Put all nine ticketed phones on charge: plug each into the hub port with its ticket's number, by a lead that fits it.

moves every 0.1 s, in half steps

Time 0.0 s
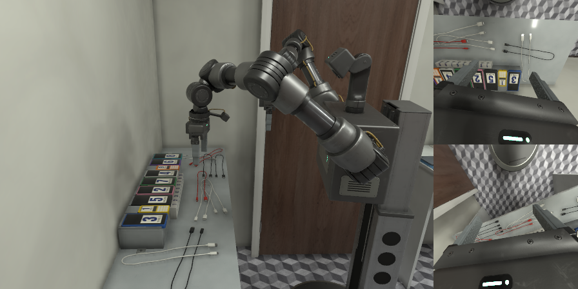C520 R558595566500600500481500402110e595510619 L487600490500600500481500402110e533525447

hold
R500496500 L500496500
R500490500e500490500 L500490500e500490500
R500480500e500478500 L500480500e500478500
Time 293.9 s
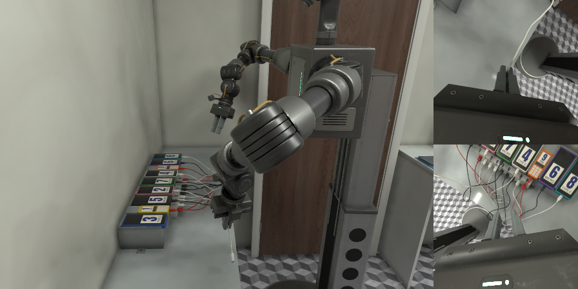C520 R500609588468589468429500571022e548522661 L506642448490595529595500531003e521543375

L420516450472508491500e452488540
L420530458474510493500e452502546
L423544466478508493500e447506556
L429556477480508495500e447518564
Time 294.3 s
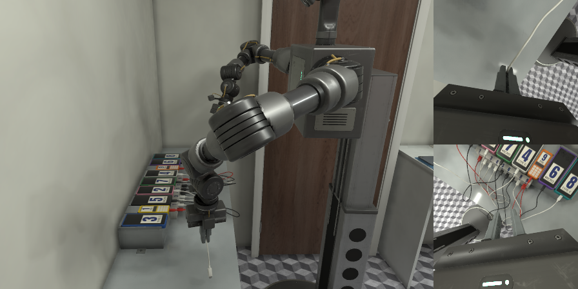C520 R500609588468589468429500571022e548522661 L489649440497599513597500525003e511542384

L437566485480508495500
L454574494482506497500
L466576502484502497500
L480572507486500499500
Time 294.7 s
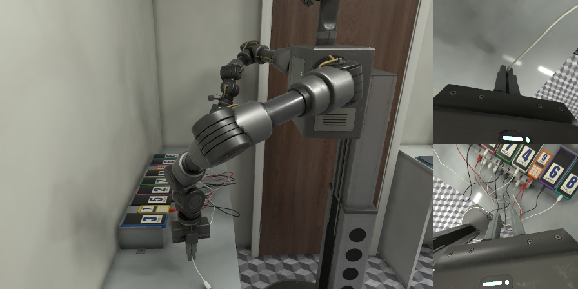C520 R500609588468589468429500571022e548522661 L480665439501600500598499522003e502550399

L490560508488500499500
L496544506492500500500
L498530504496500500500
L500516502498500500500
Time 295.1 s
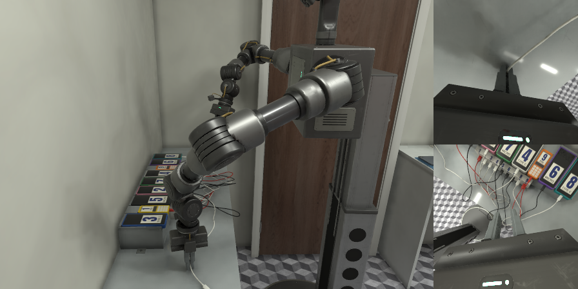C520 R500609588468589468429500571022e548522661 L479674440501600495598500521003e500558408

L500506502
hold
hold
hold
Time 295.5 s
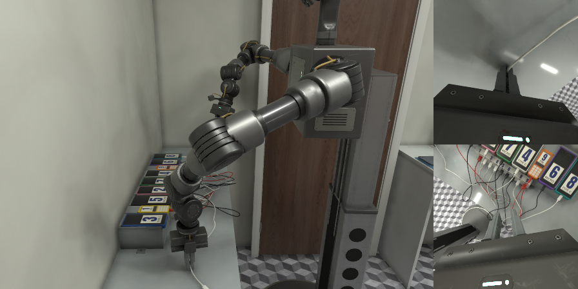C520 R500609588468589468429500571022e548522661 L479674440501600495598500521003e499558409

hold
hold
hold
hold
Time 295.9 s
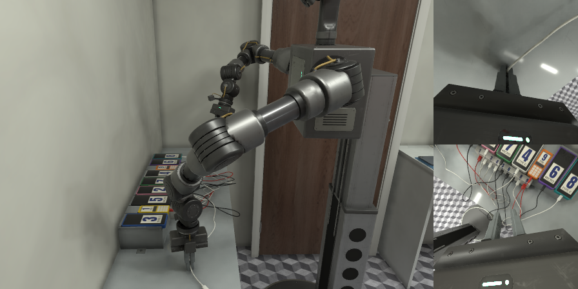C520 R500609588468589468429500571022e548522661 L479674440501600495598500521003e499558409

hold
hold
hold
hold
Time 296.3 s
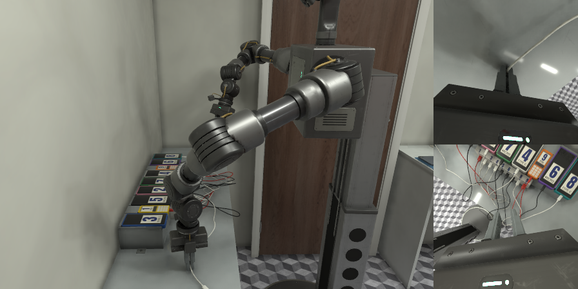C520 R500609588468589468429500571022e548522661 L479674440501600495598500521003e499558409

L500500500500500500540
L500500500500500500540
L500500500500500500536
hold
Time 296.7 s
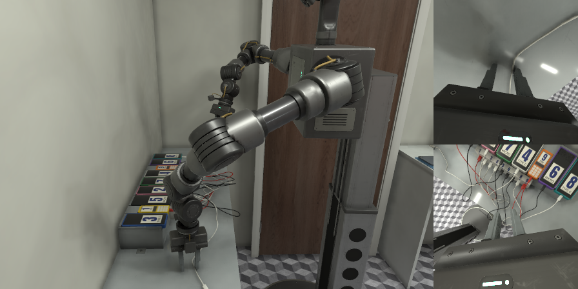C520 R500609588468589468429500571022e548522661 L479674440501600495598500522044e499558409

hold
hold
hold
hold
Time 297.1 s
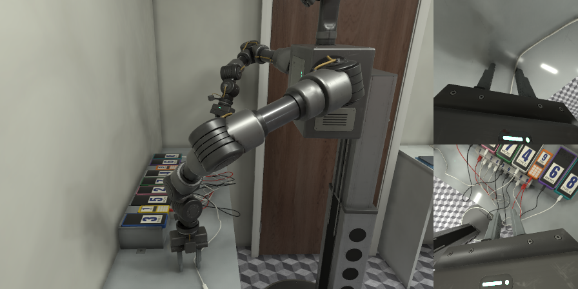C520 R500609588468589468429500571022e548522661 L479674440501600495598500522044e499558409

hold
L500482498
L500456498
L502434498502490502500
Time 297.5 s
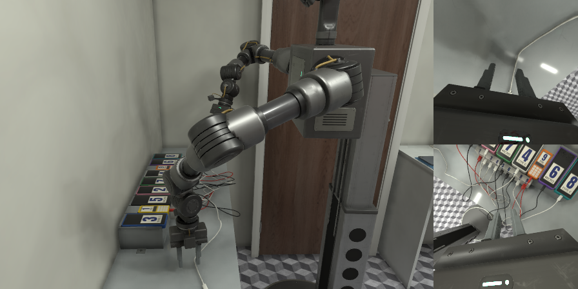C520 R500609588468589468429500571022e548522661 L479668440501600495598500522044e499555407

L508428498506476502500
L510440494508460502500
L512464491510450502500
L512478491512446505500
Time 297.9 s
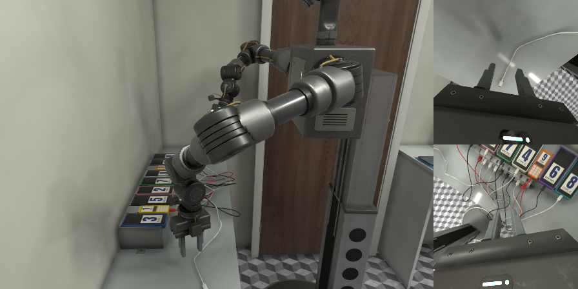C520 R500609588468589468429500571022e548522661 L481657439499600501586500550044e503549397

L510482490512446507500
L510482490510446508500
L512484491508446508500
L510482490508446510500
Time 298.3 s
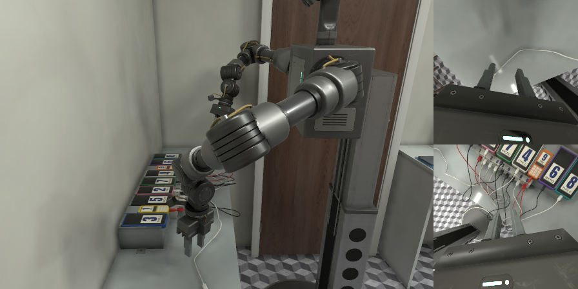C520 R500609588468589468429500571022e548522661 L483653437491599506560500580044e510549388

L509482488508446510500
L511482488506446510500
L511484488505448512500
L509484488503452512500
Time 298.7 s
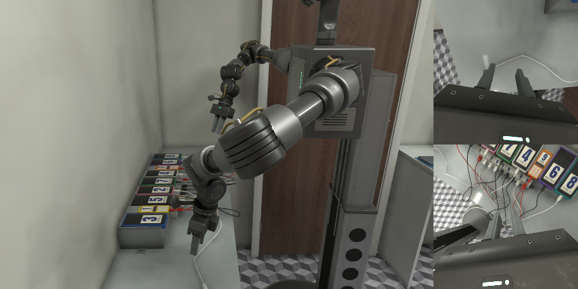C520 R500609588468589468429500571022e548522661 L485650434480598505525500597044e516549381

L507486488502458510500
L506488492502464508500
L506490492500472506500
L504494496500482504500
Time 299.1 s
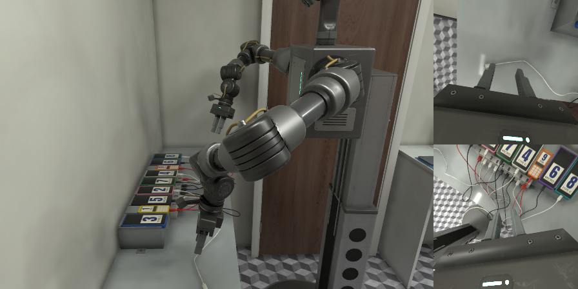C520 R500609588468589468429500571022e548522661 L486647433474597500501500600044e518549380

hold
hold
L500506498500486500478
L500510496500470500500e485504515
